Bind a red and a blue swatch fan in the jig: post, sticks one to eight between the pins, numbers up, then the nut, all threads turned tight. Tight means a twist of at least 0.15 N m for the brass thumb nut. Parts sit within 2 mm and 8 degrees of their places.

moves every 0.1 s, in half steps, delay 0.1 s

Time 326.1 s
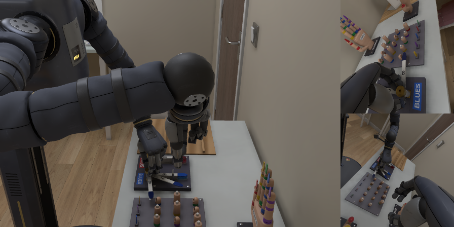C526 R505589391500600500506500600030t515525624i524569626m506570626r490540566l478539559e431557359 L485661479500600501445499584024t515473624i525433626m506434625r490458556l478458551e461620579

Lm500498500r500501503l501502504
Lr500500502l500501504
Lr500500502l501501504
Lr500500502
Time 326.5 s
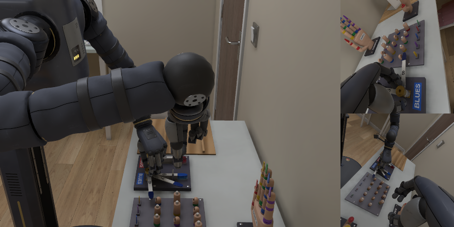C526 R505589391500600500506500600030t515525624i524569626m506570626r490540566l478539559e431557359 L485661479500600501445499584030t515476624i524431626m506431625r490459562l479461556e461620579

Lr500500502
Lr500500502l500500501
Lr500500502
L498498498t500499500i499502500r500501502
L498498496498500500500t501494499i499504499m500502499r500501500l500500499
L498498498t500496500i500506500m500507500r500500501l500499500
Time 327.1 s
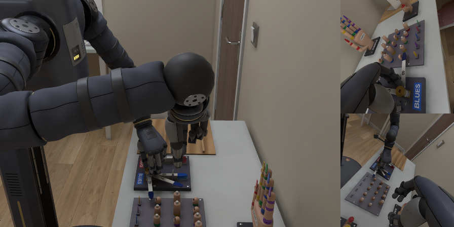C526 R505589391500600500506500600030t515525624i524569626m506570626r490540566l478539559e431557359 L484661479500600501445499584030t515476624i524431626m506431625r490459566l479461560e461620579

Lt500497500m500509500
Lt500498501i500504501m500503501l500500501
Lt500497501i500504500m500501501
Lt500499500i500502500m500501500
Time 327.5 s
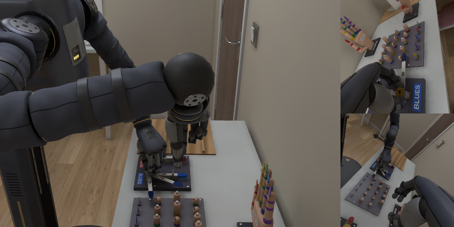C526 R505589391500600500506500600030t515525624i524569626m506570626r490540566l478539559e431557359 L484661478500600500445500584020t515472624i524436626m506437625r490459566l478461560e461620579

Lt500496498i499503498m500504498r500500498l501500499
Lt501491497i499505498m500506497r500500497l501500497
Lm500505498
L498500500500484500500i499505499r500500497l501500497
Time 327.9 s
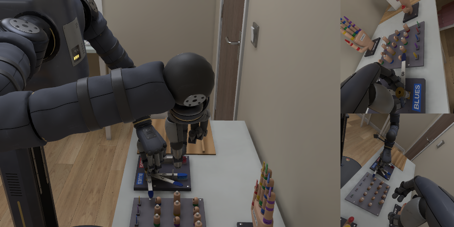C526 R505589390500600500506500600030t515525624i524569626m506570626r490540566l478539559e431557359 L484661478500600500445500584018t515471624i524438625m506438625r490459565l479461559e461620579

L498500500500452500500r500500497l501500497e461530472
L498500500500430500500
L500500500500424500500t502490497i499506498m500505498r500500497l500500498
L500500500500424500500t502489497m500506498l500500498
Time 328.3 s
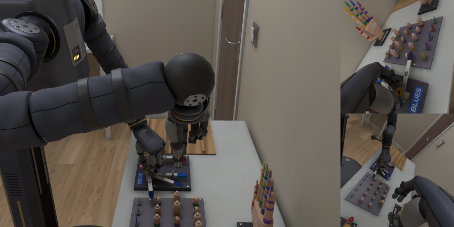C526 R505589391500600500506500600030t515525624i524569626m506570626r490540566l478539559e431557359 L484661478499600500422500563017t514470624i524438625m506438625r491460561l480461555e453626573

L500500500502424500500t503488497i499507498r499500497l500500498e446526427
L500500500502430500500t501494499i499503499m500503499r500500499l500500499
L500500500502442498500t500501500i499500500m500499500r500500501l500500501
L500500500502486498500t500502500i500498500m500498500
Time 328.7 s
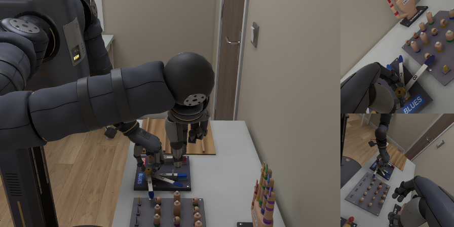C526 R505589391500600500506500600030t515525624i524569626m506570626r490540566l478539559e431557359 L484661478499600499401499512017t514470624i524438625m506438625r490460559l479461553e441632559

L500498500500552500500t500503500i500497500m500497500e538488552
L500498502500596500500t500503500i500496500m500497500r500500501
L500498504500610500500
L500496502500612500500m500498500l501500501e594442588
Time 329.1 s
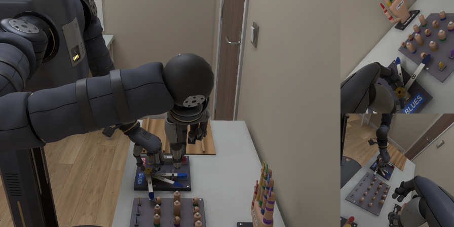C526 R504589390500600500506500600030t515525624i524569626m506570626r490540566l478539559e431557359 L484661478500600500407500538023t514473624i524435625m506435625r491460560l479461554e446630566

L500496500498610500500t501500500i500498500m500498500r500500502l500500502
L500498500498610502500t501500500m500498500r499499503
L500498500498608502500r499499503l500500502
L502496502498604502500t501501500r500500502l500500502
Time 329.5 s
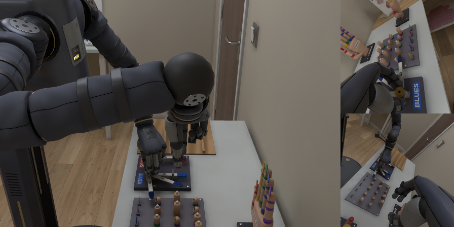C526 R504589390500600500506500600030t515525624i524569626m506570626r490540566l478539559e431557359 L484661478500600501466499594027t514474624i524432625m506433625r490460562l479461556e468616581

L504498502498598502500r500500502
L504498500498596502500r500500502l500500502
L502498498498600500500r500500502
L500498498498604500500
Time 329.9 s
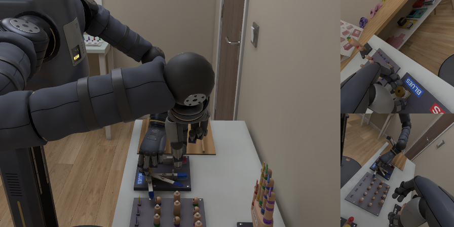C526 R505589391500600500506500600030t515525624i524569626m506570626r490540566l478539559e431557359 L484661479500600501540499592028t515475624i524432625m506432625r490459565l478461558e486600577

L500498498500608502500
L500498498500608502500
L500498498500608500500
L500498500500610500500
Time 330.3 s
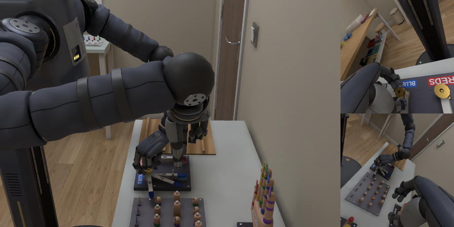C526 R505589391500600500506500600030t515525624i524569626m506570626r490540566l478539559e431557359 L484660479500600500594500535028t515475624i524432625m506432625r490460566l478461559e494596559

L500498500502610500500
L500500500502610500500e492490410
L500502500500610498500e484502425
L500502500500610498500e483502439
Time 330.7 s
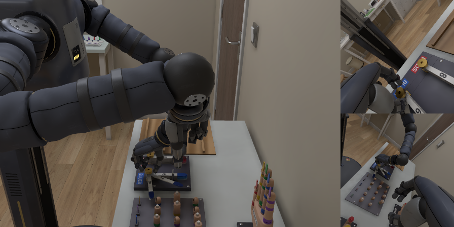C526 R505589390500600500506500600030t515525624i524569626m506570626r490540566l478539559e431557359 L484660478499600499589500454028t515475624i524432625m506432625r490460566l478461559e495592538

L500502500502610498500e483502452
L498502500502602498500e483510470
L498500498502562498500
L500500498500522498500
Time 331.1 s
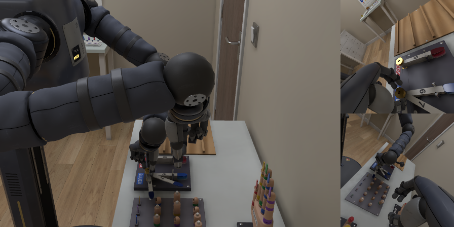C526 R505589390500600500506500600030t515525624i524569626m506570626r490540566l478539559e431557359 L484661478499600500527500404028t515475624i524432625m506432625r490460566l478461559e491593528

hold
hold
Lt500497500i500505500m500504500
Lt500496500
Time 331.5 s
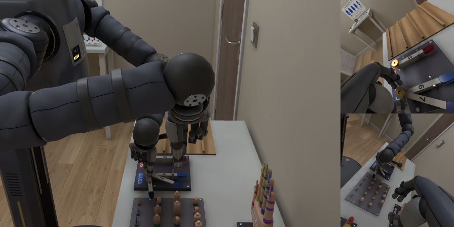C526 R505589391500600500506500600030t515525624i524569626m506570626r490540566l478539559e431557359 L484661478500600500518500402028t515475624i524432625m506432625r490460566l478461559e491593527

Li500506500m500504500
Lt500497500i500505500m500505500
Lt500501500i500501500m501500500
Lt500495499i499503499m500501499r500500499
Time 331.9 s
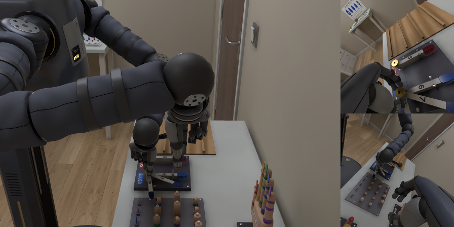C526 R505589390500600500506500600030t515525624i524569626m506570626r490540566l478539559e431557359 L484661478500600500518500402020t515472624i524437626m506436625r490460566l478461559e491593527

Lt501489497i499504498m500503498r500500497l501500497
Lt501486496i499506498m499505498
L500500500500492500500r500500497
L498500502500456500500i499508498m500506498r500500497l501499498
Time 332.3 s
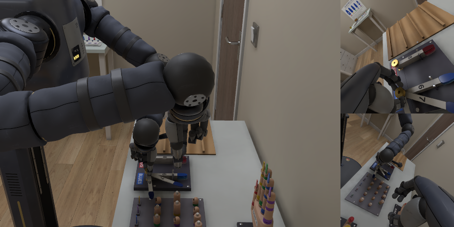C526 R505589390500600500506500600030t515525624i524569626m506570626r490540566l478539559e431557359 L484661478500600500518500402018t515470624i524437625m506437625r490460564l479461557e491593527

L498500502500418500500r500500497l501499498
L500502502500400502500r500500497l500500498e500520534
L500502502500398500500t503488497r500500497l500500498e507510546
L500500502500398500500e512504559
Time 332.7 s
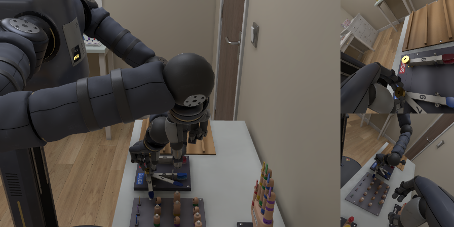C526 R504589390500600500506500600030t515525624i524569626m506570626r490540566l478539559e431557359 L484661478500600500565500424017t514470623i524439625m506437625r490460560l479460554e490597532

L500500500498398500500i498506498r500499497l500499498
L500500500500398500500
L500500502500398500500e485528588
L500500502498398500500r499499499l500499499
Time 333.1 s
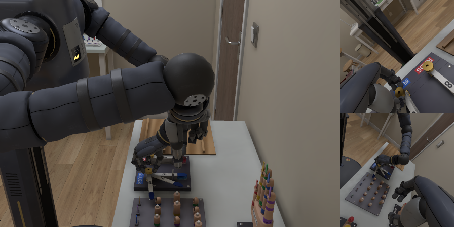C526 R505589391500600500506500600030t515525624i524569626m506570626r490540566l478539559e431557359 L484661478500600501600500492017t515470624i524438625m507437625r491459557l479459552e490601546

L500500502498398500500
L500500502500400500500
L500502502500400500500r500498499
L500502500500398500500
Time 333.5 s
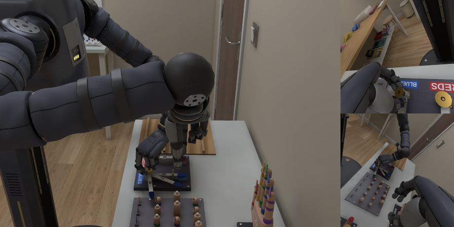C526 R504589391500600500506500600030t515525624i524569626m506570626r490540566l478539559e431557359 L484661479500600500577500564017t515470624i524438625m506437625r490458556l478458551e484607566

L500500500500398500500
L500500500500398498500
L498502500500398498500
L498502500500398500500
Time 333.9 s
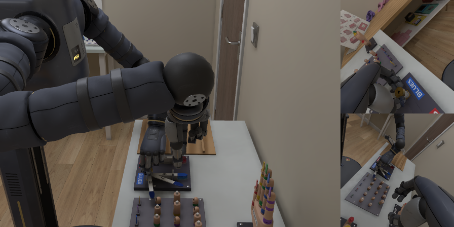C526 R504589391500600500506500600030t515525624i524569626m506570626r490540566l478539559e431557359 L484661478500600500510500599017t515470624i524438625m506437625r490457556l478458551e471614579

L500500500500398500500
L500500500502396500500
L500502500502396500500
L500502500502396498500
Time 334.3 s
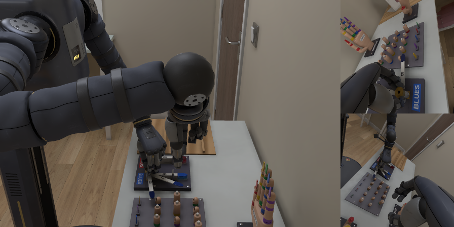C526 R505589391500600500506500600030t515525624i524569626m506570626r490540566l478539559e431557359 L484660478499600499437500578017t515470624i524438625m506437625r490457556l478458551e450627575

L500500500502400500500t502491498i499506499m499504499
L500500500502422500500t501497499i500502499m500502499
L498502500504454500500t500501500i500499500m500499500
L500502500504518500500t500502500i500498500m501498500
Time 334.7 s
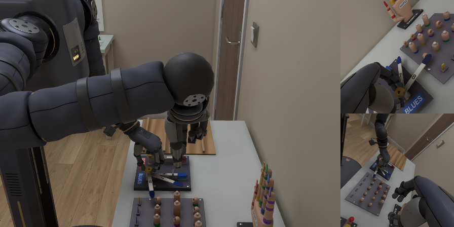C526 R504589390500600500506500600030t515525624i524569626m506570626r490540566l478539559e431557359 L484660478500600499402500519018t515470624i524438626m506437625r490457556l478458551e431634557

L500500500502578500500t500503500i500496500m500496500e563486576
L500498502500606500500
L500498502500612502500t500501500
L500498500500612502500i500498500m500499500r500501502l500501502
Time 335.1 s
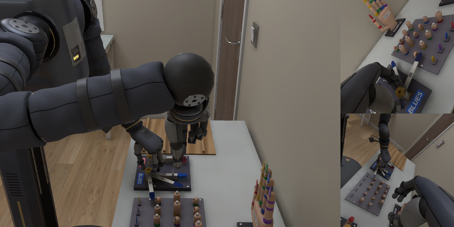C526 R504589391500600500506500600030t515525624i524569626m506570626r490540566l478539559e431557359 L484660479501600501418500557025t515474624i524434625m506433625r490457556l478458551e441631568

L498498498500612502500i500498500m500499500r500502506l500501503
L500498500498610502500t500501500r500501504l501503504
L502498502498610502500r500502506l501501505
L502498502498610502500r500501505l500500503
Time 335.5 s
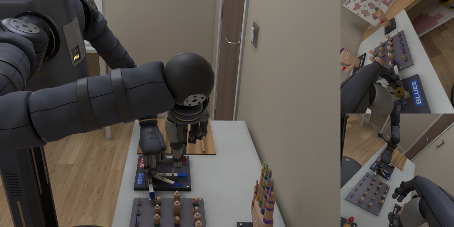C526 R504589390500600500506500600030t515525624i524569626m506570626r490540566l478539559e431557359 L484660478501600501487499599026t515474624i524432625m506432625r490458560l478460554e465618580

L502498500498612502500l500500503
L500498498500612502500
L500496498500612502500t500500501r500500501l500500502
L500496498500612502500
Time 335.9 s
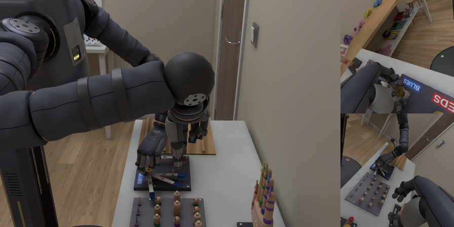C526 R505589391500600500506500600030t515525624i524569626m506570626r490540566l478539559e431557359 L484660479501600501564499576027t515474624i524432625m506432625r490459565l478461558e483606571

L500498500500610502500
L500498500500610502500l501500501
L500498498500612502500
L500498498500612502500
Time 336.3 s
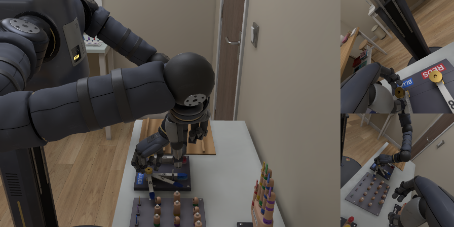C526 R505589391500600500506500600030t515525624i524569626m506570626r490540566l478539559e431557359 L484660479501600500600499503028t515475625i524432625m506432625r490460566l478461559e491600550

L500498500502610500500
L498500500502610500500
L498500500500610500500e494484446
L500500500500608500500e490496461
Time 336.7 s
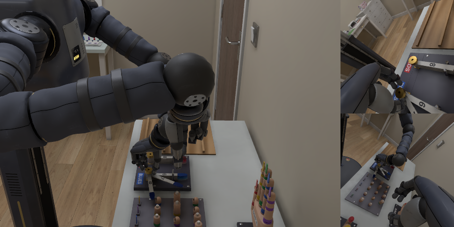C526 R505589390500600500506500600030t515525624i524569626m506570626r490540566l478539559e431557359 L484660478500600500569500428027t515474625i524432625m506432625r490460566l479461560e492594533

L500500500502600500500e489504477
L498502500502562500500
L498500500500522500500
hold
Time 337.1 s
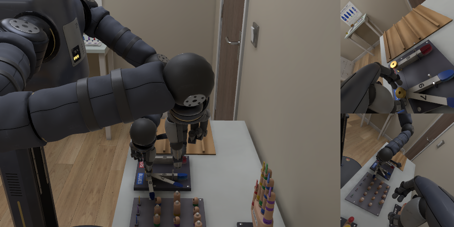C526 R504589390500600500506500600030t515525624i524569626m506570626r490540566l478539559e431557359 L484661478500600500508500400027t515474625i524432625m506432625r490460566l479461560e491594527

hold
L500500500t500495500i500505500m500504501
Lt500494500
Lt500494500i500505500m500505500
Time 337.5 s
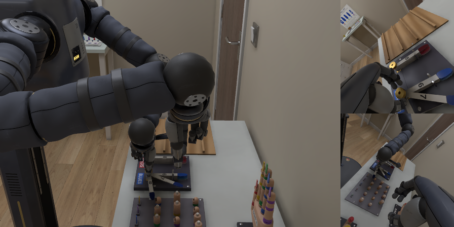C526 R505589391500600500506500600030t515525624i524569626m506570626r490540566l478539559e431557359 L484660478500600500506500400026t515474625i524433625m506433625r490460566l479461560e491593527

Lt500498499i500501499m500501499
Lt501493498i499503499m500503498r500500499l500500499
Lt501488496i499505499m500505498r500500497l500500497
L500500500500492500500t501485496i499506499m500507498
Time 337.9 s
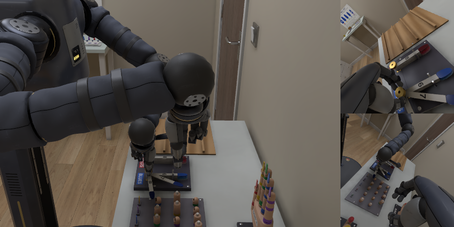C526 R505589390500600500506500600030t515525624i524569626m506570626r490540566l478539559e431557359 L484660478500600500506500400019t515470625i524437625m506436625r490460566l479461560e491593527

L500500500500456498500t501487496i499506498r500500497l501500497
L500502500500418498500t501487496i499507498m499508497r500500497l501499498
L500502500500402500500l501499498e495520527
L500502500498398500500i499506498r500500497l500500498e510504537
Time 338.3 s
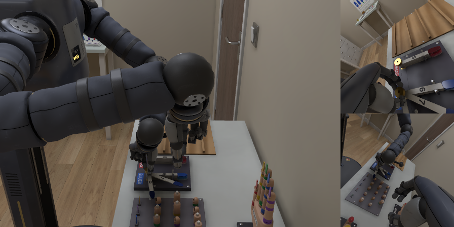C526 R504589390500600500506500600030t515525624i524569626m506570626r490540566l478539559e431557359 L484661478501600500538500408016t515468624i524438625m507436625r490460562l479460556e489596529

L500502502498398500500e514502551
L502500502500398500500r500499497l500500498
L500500500500398500500
L500500500498398500500t502486496r500499498l500499498
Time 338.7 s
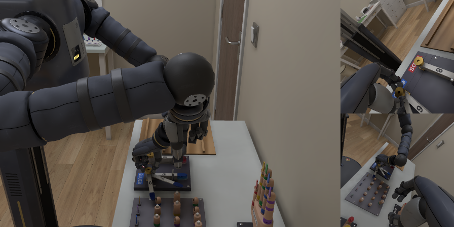C526 R505589391500600500506500600030t515525624i524569626m506570626r490540566l478539559e431557359 L484661478500600501592500461016t514469624i524438625m506436625r490460559l479460554e491598539

L500500502498398498500
L500500502500400498500i499505499r499499498l500499498e474528591
L500500502500400500500
L500502502498398500500
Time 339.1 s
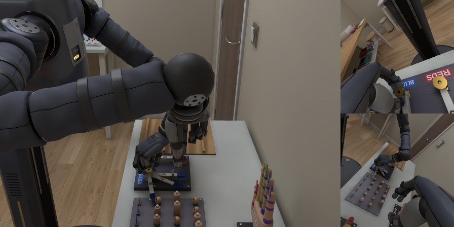C526 R504589391500600500506500600030t515525624i524569626m506570626r490540566l478539559e431557359 L484660478501600500593499537016t514469624i524438625m506436625r490459557l478459552e486606558

L500502502498398500500
L500500502500398500500
L500502500500398500500
L500502500500398498500
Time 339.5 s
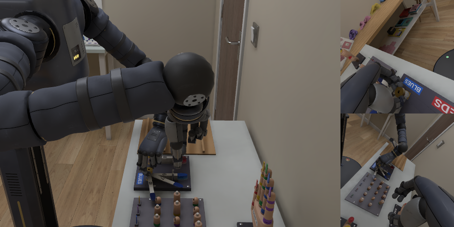C526 R504589391500600500506500600030t515525624i524569626m506570626r490540566l478539559e431557359 L484660479500600500540500592016t515468624i524438625m506436625r490458556l478459551e475612575

L498500500500398498500e411554510
L498502500500398500500
L500502498500398500500
L500500498502398500500
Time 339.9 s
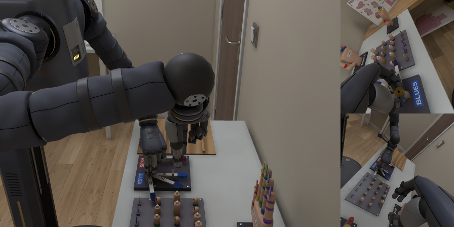C526 R504589391500600500506500600030t515525624i524569626m506570626r490540566l478539559e431557359 L484660478500600500464500593016t515469624i524438625m506436625r490458556l478459551e457623578

L500502500502396500500
L500502500502400498500t501490497i499505498m500505498r500499500
L498500500502420500500t500497499i500502499m500502499
L498500498502452500500t500501500i500499500m500499500r500501500
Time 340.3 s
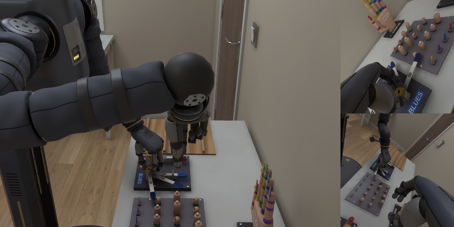C526 R504589390500600500506500600030t515525624i524569626m506570626r490540566l478539559e431557359 L484660478500600499409501542016t515469624i524438625m506436625r490458556l478459551e434633563

L500500498502514500500t500502500i500497500m500498500r500501500
L500500500502572500500t501503500i500496500m500497500e564486570
L502498502502598500500t500503500i500496500m500496500
L500498502500602500500m500498500
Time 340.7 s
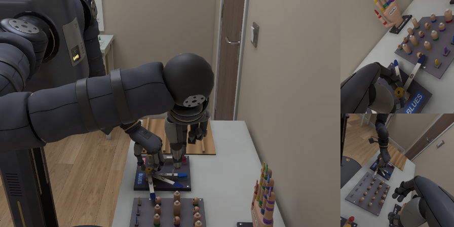C526 R504589390500600500506500600030t515525624i524569626m506570626r490540566l478539559e431557359 L484660478501600500412500547022t515472624i524435625m506434625r490459556l478459551e435633563

L500498500500602502500t500501500
L498498500500602502500t500501500r500501504l501502502
L500498500500602502500i500499500r500501503l500502505
L500500502500602502500r500501507l500501504
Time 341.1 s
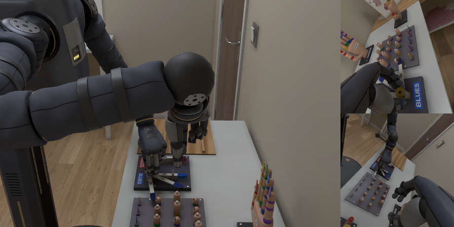C526 R505589391500600500506500600030t515525624i524569626m506570626r490540566l478539559e431557359 L484660478501600501468500595026t515473624i524433625m506432625r490459557l478459551e457623578

L502500502498602502500l500501503
L502500500498602502500r500500503l500499503
L500500498500602502500r500500502e562466443
L500500498500594502500r500500502l500500503
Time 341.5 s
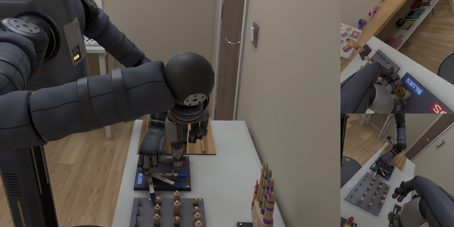C526 R505589391500600500506500600030t515525624i524569626m506570626r490540566l478539559e431557359 L484660479501600501543499590027t514474624i524432625m506432625r490460563l478461556e477610575

L500498498498558502500r500500502
Lr500500502
Ll501500501
L498500502500500500500
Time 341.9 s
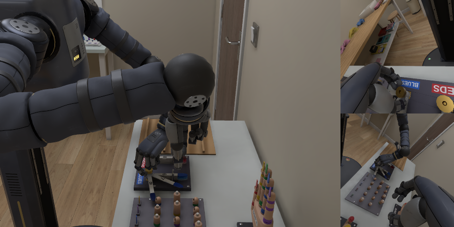C526 R505589390500600500506500600030t515525624i524569626m506570626r490540566l478539559e431557359 L484660478500600500578500563027t514474624i524432625m506432625r490460565l478461559e484607566

L500498500
L500488500
L500476500
L500470500
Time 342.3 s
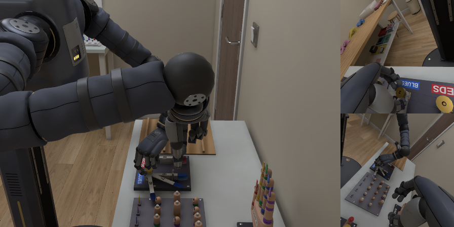C526 R505589390500600500506500600030t515525624i524569626m506570626r490540566l478539559e431557359 L484659478500600500578500563027t514474624i524432625m506432625r490460566l479461560e484607566

L500470500
L500480500
hold
hold
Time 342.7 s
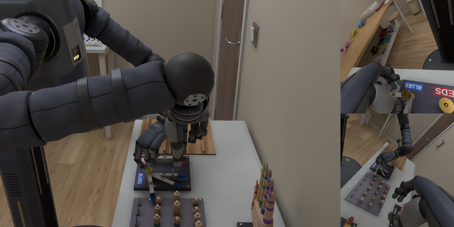C526 R505589391500600500506500600030t515525624i524569626m506570626r490540566l478539559e431557359 L484654478501600500578500563027t514474624i524432625m506432625r490460566l479461560e485605567

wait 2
Lt500505501i499494502m500504498
Lt500516502i497482503m499516486
Lt500528501i496471501m499524468
Lt501532498i495471497m500518458
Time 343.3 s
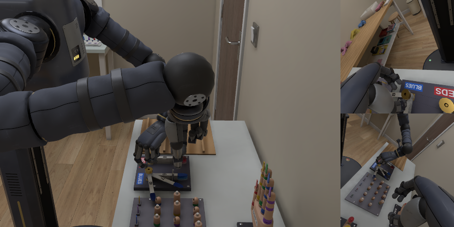C526 R505589391500600500506500600030t515525624i524569626m506570626r490540566l478539559e431557359 L484654478500600500578500563033t514479625i523424627m506438621r490460566l479461560e485605567

Lt501523497i494481496m501508466
Lm501502484
Lm501501494
Lm500500497
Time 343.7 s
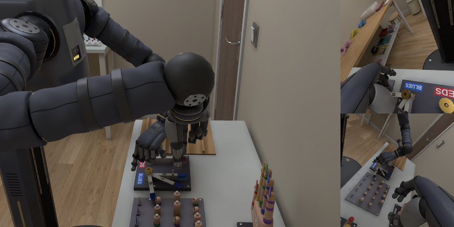C526 R505589391500600500506500600030t515525624i524569626m506570626r490540566l478539559e431557359 L484654478500600500578500563069t515511624i516396624m506457578r490460566l479461560e485605567

L500496500t500497501i500508501
L502474500500496500500t500489501i500516501
L510454497500490502500i500515501
L538456480498482504500t500488500i500513500
